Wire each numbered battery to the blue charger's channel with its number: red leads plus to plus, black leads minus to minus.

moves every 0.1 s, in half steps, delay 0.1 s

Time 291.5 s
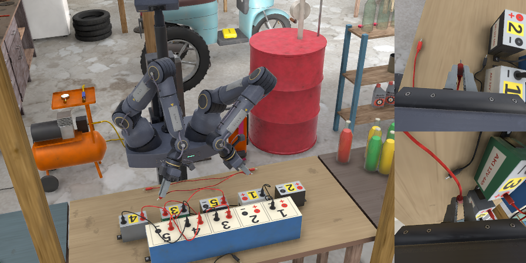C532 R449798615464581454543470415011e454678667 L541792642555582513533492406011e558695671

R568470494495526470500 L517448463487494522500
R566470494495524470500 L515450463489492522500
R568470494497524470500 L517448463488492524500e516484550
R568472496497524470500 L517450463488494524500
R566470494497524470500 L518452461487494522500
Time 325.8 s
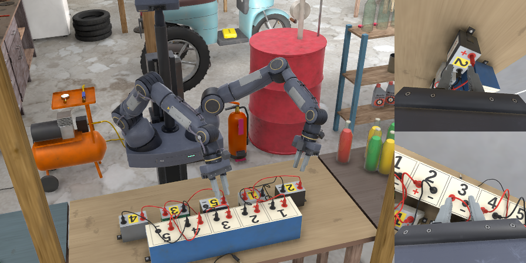C532 R508763568521587455426484435039e442684645 L591781629470591472558494419028e582706717

R395500464508470515500 L481480523509508482500e480464503
R395500464506470513500 L481480523509510482500e478462501
R395500462506470513500 L482482525509510482500e476462500
R395502462506470515500 L480484525510508484500
R395500462506470515500 L479484523509508482500
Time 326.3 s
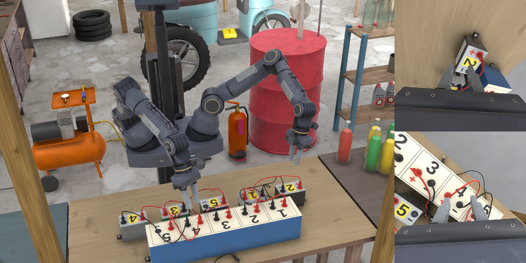C532 R484764559520592466446481418040e422685635 L587776634482597481551492414028e576696718

R395500462506470515500 L479484523509510482500
R395500462508472515500 L480486525509510482500
R395500462508472515500 L480488525509510482500
R395500462506470515500 L480488525509508482500
R393502462506470515500 L478490528509508482500
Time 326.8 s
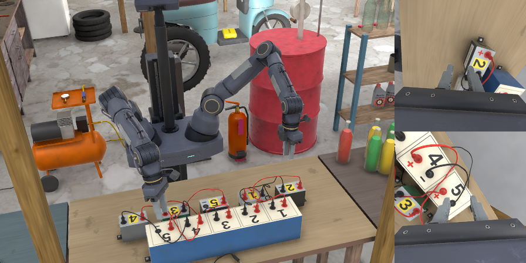C532 R457764548515596477472482406040e410691628 L583773641497599490543492410028e569686719

R393508462506470515500 L478490528509510482500
R401528465506470515500 L478492526509510482500
R416552470506472513500 L480492525510508484500
R438580479506470515500 L480494527509508482500
R464596491506470515500 L478494526509508482500
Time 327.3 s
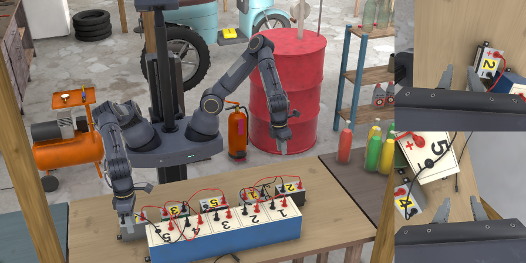C532 R430768538507599486501486401040e404703621 L577771647512599498534494406028e561678719

R484608498506470515500 L478496528509510482500
R492608501506472515500 L480496527509510482500
R496604503506472515500 L482498525510508484500
R497602505506472513500 L481498523508506487500
R497584505504480510500 L483498519505504491500
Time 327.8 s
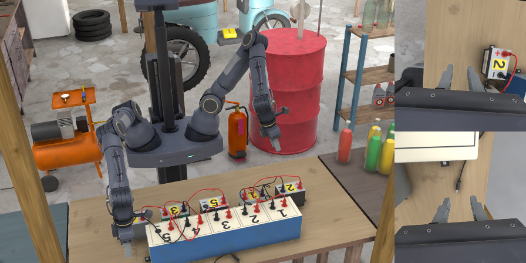C532 R423797536495600494531496405040e407720614 L572770654529595506525498403028e554673718

R498558502501488506500 L482498517503502495500
R500528502 L490498512
R498508502
R498498502500500500500
hold
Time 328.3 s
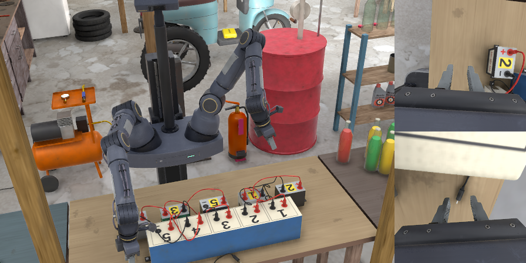C532 R423811536491599495541499409040e410729612 L569770657534594508523500403028e552672719

hold
L498498502
hold
R500496502
hold
R501498504
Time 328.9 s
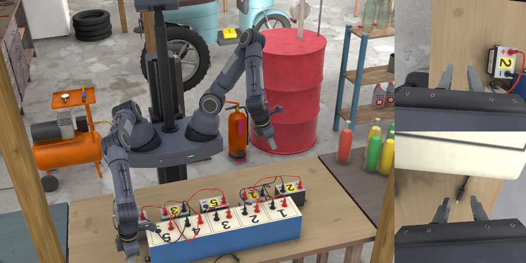C532 R423811536491599495541500409040e410729612 L569770657534594508523500403028e552672719

hold
R500498502
hold
R500510502
R498528502
